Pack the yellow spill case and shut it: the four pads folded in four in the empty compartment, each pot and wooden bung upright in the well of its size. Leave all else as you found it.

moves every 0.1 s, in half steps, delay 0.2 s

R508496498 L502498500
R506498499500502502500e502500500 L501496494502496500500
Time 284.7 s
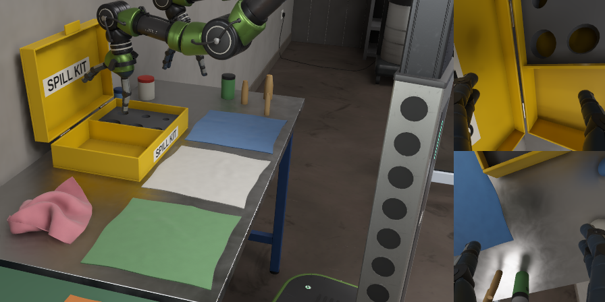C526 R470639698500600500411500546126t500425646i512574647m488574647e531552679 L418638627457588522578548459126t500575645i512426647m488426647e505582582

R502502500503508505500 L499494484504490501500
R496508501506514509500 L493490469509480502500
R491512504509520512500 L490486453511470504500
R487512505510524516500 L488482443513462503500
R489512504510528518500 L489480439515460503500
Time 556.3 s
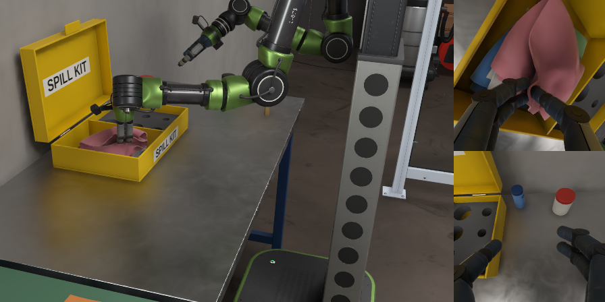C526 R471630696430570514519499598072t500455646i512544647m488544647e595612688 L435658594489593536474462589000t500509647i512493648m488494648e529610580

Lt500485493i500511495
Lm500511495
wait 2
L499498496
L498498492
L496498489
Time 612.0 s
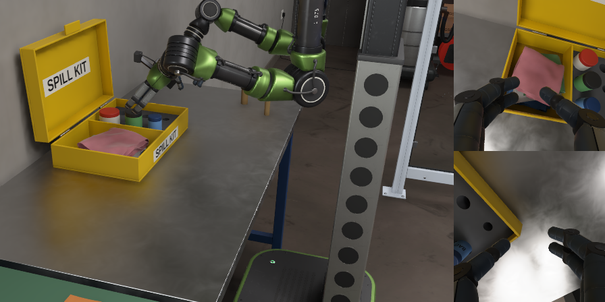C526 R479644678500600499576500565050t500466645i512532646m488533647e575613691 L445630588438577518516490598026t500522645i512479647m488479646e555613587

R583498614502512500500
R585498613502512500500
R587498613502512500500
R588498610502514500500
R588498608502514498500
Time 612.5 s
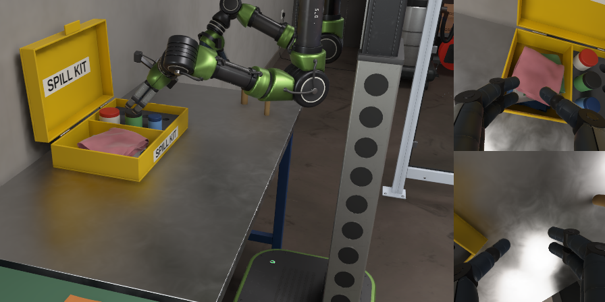C526 R496644702500600500582501558050t500466645i512532646m488533647e590612688 L445630588438577518516490598026t500522645i512479647m488479646e555613587

R588500600502516498500
R587502592502516498500
R589502584502518500500
R592502577502518500500
R594504570502518500500
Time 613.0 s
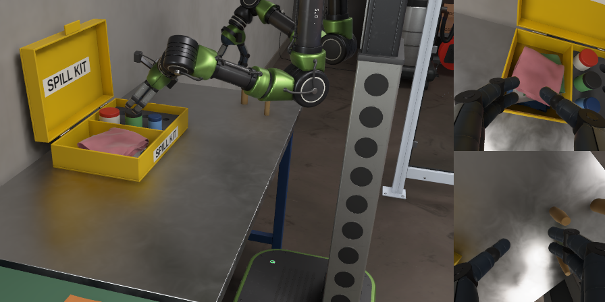C526 R516644724500600499588501547050t500466645i512532646m488533647e595611680 L445630588438577518516490598026t500522645i512479647m488479646e555613587

R597504566502518498500
R600506561502520498500
R603508554502520498500
R595512544502518498500
R584514532502514498500
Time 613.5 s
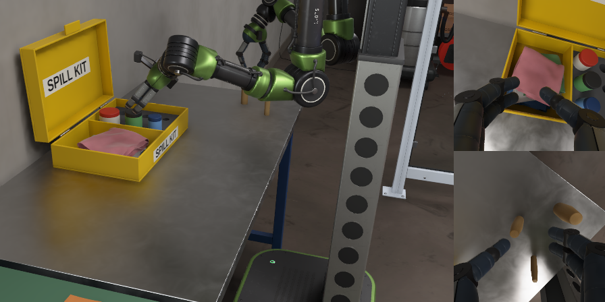C526 R536645737499600500594501535050t500466645i512532646m488533647e592610670 L445630588438577518516490598026t500522645i512479647m488479646e555613587

R565516519502512498500
R549514510
R529510504500506500500
hold
hold
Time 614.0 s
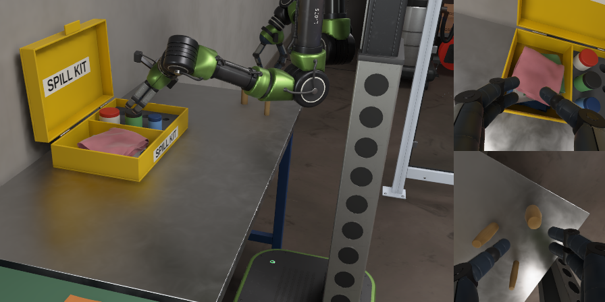C526 R547647740500600500596500528050t500466645i512532646m488533647e588609664 L445630588438577518516490598026t500522645i512479647m488479646e555613587

hold
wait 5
R501504506t500501500i500499500m500498500
R500510512t500507499i500495499m500494499
R498518519500498498500t500501500i500499500m500498500
R497524523t500508499i500494499m500493499
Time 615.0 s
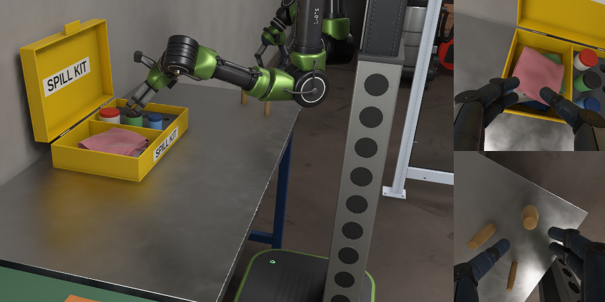C526 R547649741500600500596500528044t500469645i512530646m488530646e587609664 L445630588438577518516490598026t500522645i512479647m488479646e555613587

R498530519t500499501i500500501m500501500
R499534513m500501500
R501538506
R502540502
R502540500
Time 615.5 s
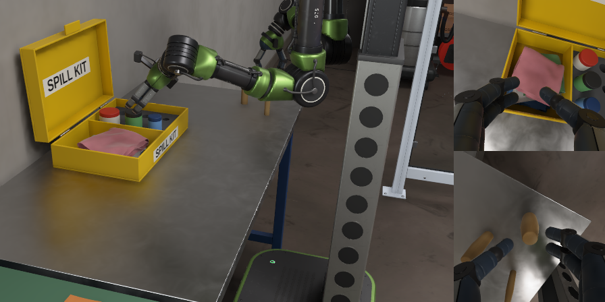C526 R547655744501600500596499528043t500469646i512530647m488530646e587610667 L445630588438577518516490598026t500522645i512479647m488479646e555613587

R502540500
R502534500
R502526500
R502516500
hold
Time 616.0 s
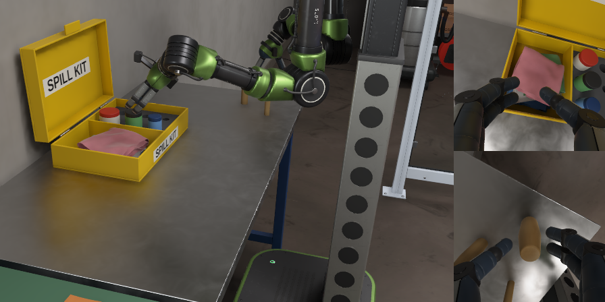C526 R547662744501600500596499528044t500469646i512530647m488530646e587609667 L445630588438577518516490598026t500522645i512479647m488479646e555613587

hold
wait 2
R502498500t500505500i500494500m500495500
hold
R502496500t500505500
Rt500505500i500494500m500495500
